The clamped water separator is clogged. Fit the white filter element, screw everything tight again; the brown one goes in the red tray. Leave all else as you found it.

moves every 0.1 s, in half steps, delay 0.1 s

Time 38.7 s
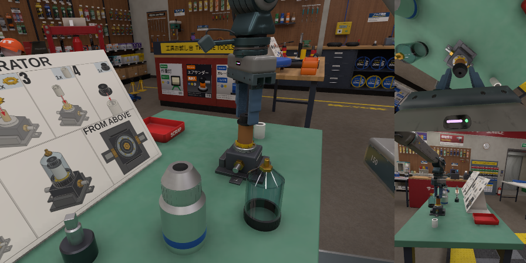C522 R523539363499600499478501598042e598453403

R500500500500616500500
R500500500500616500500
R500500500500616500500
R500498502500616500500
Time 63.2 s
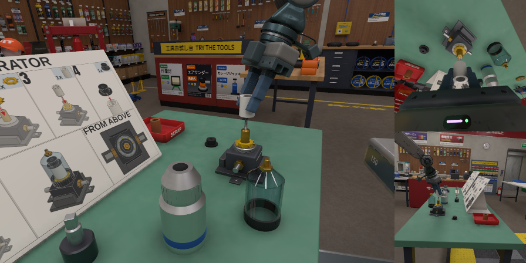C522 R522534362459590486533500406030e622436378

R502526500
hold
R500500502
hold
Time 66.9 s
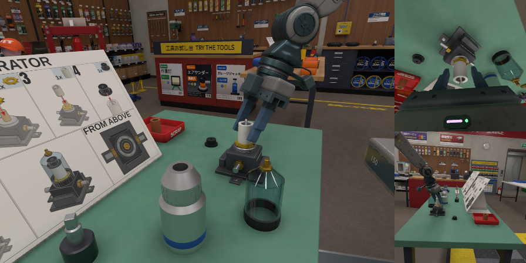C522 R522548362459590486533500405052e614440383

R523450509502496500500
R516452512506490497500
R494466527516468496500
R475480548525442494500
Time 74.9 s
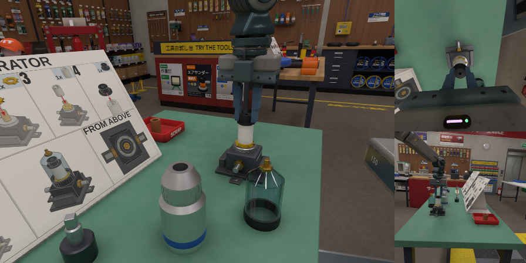C522 R523539363499600499584500445024e601446389

R500500502500616500500
R500500502502616500500
R500500502502618500500
R500498500500618500500
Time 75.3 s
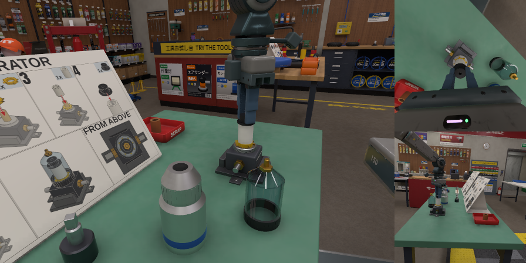C522 R523539363499600499517499402024e601444383

R500498500500616500500
R500498500500616500500
R500498500500618500500
R500498500500618500500e502498484
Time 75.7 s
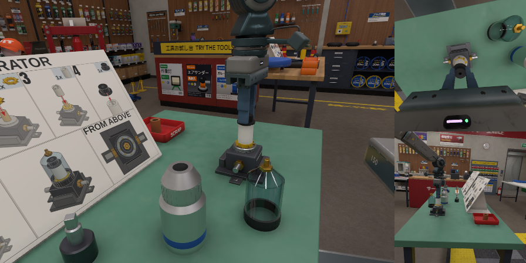C522 R523539363499600499440499420024e602443378

R500498500500618500500
R500498500500616500500
R500498500500616500500
R500498500500618500500
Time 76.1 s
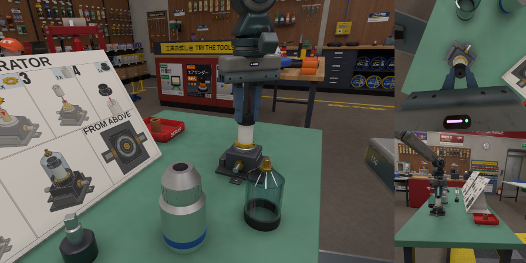C522 R523539363499600499401499489024e602443374

R500498500500618500500
R500498500500618500500
R500498500500618500500
R500496500500618500500
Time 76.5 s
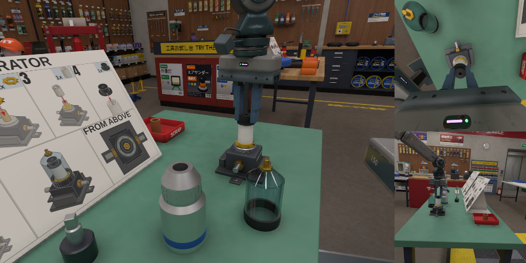C522 R523540363499600499425500566024e602442370

R500496500500610500500e501500492
R500496500500572500500
hold
hold
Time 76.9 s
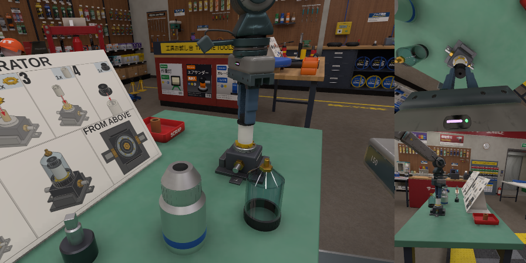C522 R523540363499600499477500597024e602442368

hold
R500500500
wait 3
R500500500500500500518
hold
hold
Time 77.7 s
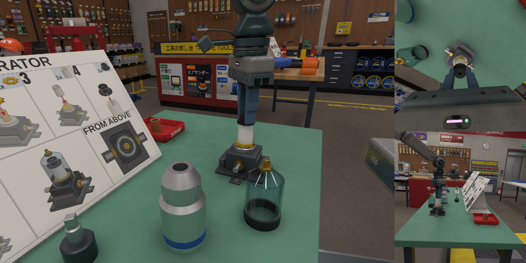C522 R523540363499600499477500597041e602442368

hold
R500500500500484500500
R500498500500440500500
R500498500500402500500
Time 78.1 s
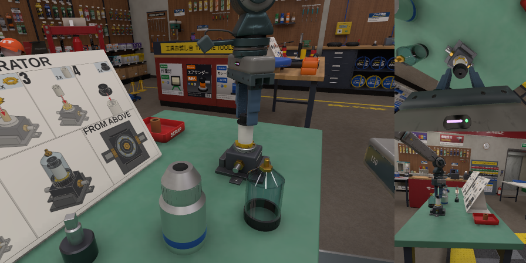C522 R523540363499600499470500595042e602442368

R500498500500384500500
R500500500500382500500
R500500500500380500500
R500500500500380500500
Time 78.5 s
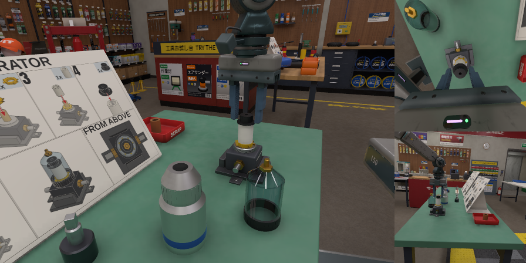C522 R523539363499600499411499545042e602442371

R500500500500382500500
R500500500500382500500e497504525
R500500500500382500500
R500500502500382500500
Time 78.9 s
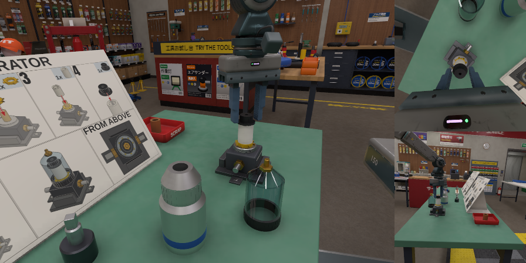C522 R523539362499600499407499464042e602443374

R500500500502380500500
R500500500502380500500
R500500500500382498500
R500500500500382498500
